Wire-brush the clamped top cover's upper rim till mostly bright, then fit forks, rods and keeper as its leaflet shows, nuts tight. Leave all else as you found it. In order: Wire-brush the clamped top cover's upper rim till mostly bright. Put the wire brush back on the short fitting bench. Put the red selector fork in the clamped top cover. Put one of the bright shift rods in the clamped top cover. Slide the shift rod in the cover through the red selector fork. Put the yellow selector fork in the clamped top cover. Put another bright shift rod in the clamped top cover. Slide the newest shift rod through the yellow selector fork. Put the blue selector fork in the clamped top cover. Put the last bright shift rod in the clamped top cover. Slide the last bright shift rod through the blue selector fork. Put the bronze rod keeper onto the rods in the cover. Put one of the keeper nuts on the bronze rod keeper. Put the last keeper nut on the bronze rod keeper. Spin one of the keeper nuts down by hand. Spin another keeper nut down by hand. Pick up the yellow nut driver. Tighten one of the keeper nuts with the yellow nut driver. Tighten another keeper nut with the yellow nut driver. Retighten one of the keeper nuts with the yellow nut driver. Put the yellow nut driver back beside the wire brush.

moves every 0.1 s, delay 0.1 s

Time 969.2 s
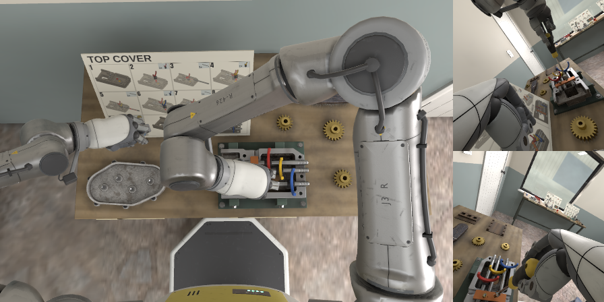C580 R514692271511599510595492471025t515530634i525570635m507572635r489547560e547598293 L446714295533594508411534469000t522452587i519449634m506453580r489457572e351629236

R505499503499507503500t501538484
Rt501538484
R503500499t501538484
Rt501538484
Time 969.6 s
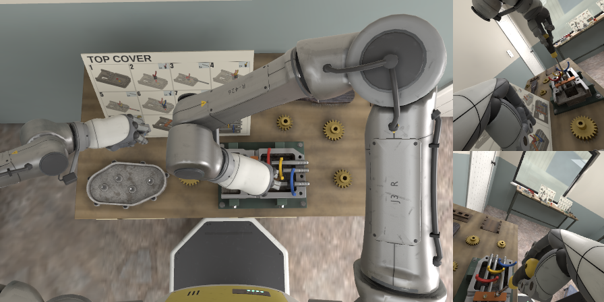C580 R515692273509599508593495463025t515530634i525570635m507572635r489547560e552599294 L446714295533594508411534468000t522452587i519449634m506453580r489457572e351629236

Rt501538484
R501499499t501538484
Rt501538484
Rt501538484
